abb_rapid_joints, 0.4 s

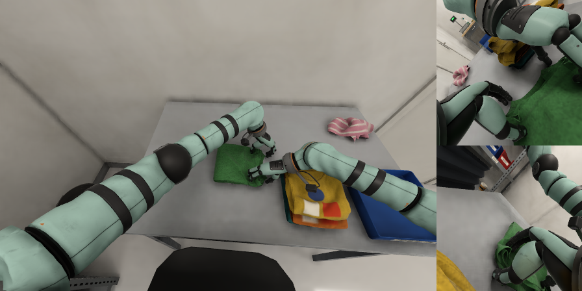R joints 42 56 -51 107 112 -56 -37, 412 -115 18, 1 21 -98, 3 98 21, 46, tips 13 10 104, 18 69 105, 3 68 105. L joints 74 -4 -41 38 87 -83 -26, 529 -126 17, 0 16 -99, 3 99 16, 52, tips 12 -7 104, 18 -71 105, 3 -71 105. Torso joints 235. Base. Camera 144 4 553, 61 6 -79, 8 -100 -1
T_ROB_R: MoveAbsJ [41.7,56.2,-50.9,106.7,112.2,-55.9,-37.1], vmax, fine, tool0;
T_ROB_R: g_MoveTo 45.8;
T_ROB_R: Set_thumb [13.1,10.1,104.0];
T_ROB_R: Set_index [17.6,68.7,105.2];
T_ROB_R: Set_middle [3.2,68.3,105.2];
T_ROB_L: MoveAbsJ [74.0,-3.9,-40.6,37.6,87.0,-83.1,-26.5], vmax, fine, tool0;
T_ROB_L: g_MoveTo 51.7;
T_ROB_L: Set_thumb [12.5,-7.0,104.0];
T_ROB_L: Set_index [17.8,-71.3,105.1];
T_ROB_L: Set_middle [3.4,-71.4,105.0];
Set_torso [235.2];
Set_base [0.0,0.0,0.0];

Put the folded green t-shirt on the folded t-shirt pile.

T_ROB_R: MoveAbsJ [41.4,55.6,-51.0,105.7,112.3,-55.9,-38.0], vmax, fine, tool0;
T_ROB_R: g_MoveTo 46.0;
T_ROB_R: Set_thumb [12.2,10.1,104.9];
T_ROB_R: Set_middle [2.9,67.6,105.0];
T_ROB_L: MoveAbsJ [74.1,-4.0,-41.4,36.4,87.6,-81.5,-28.0], vmax, fine, tool0;
T_ROB_L: g_MoveTo 52.0;
T_ROB_L: Set_thumb [12.5,-6.8,104.0];
T_ROB_L: Set_index [17.8,-71.5,105.1];
T_ROB_L: Set_middle [3.4,-71.6,105.0];
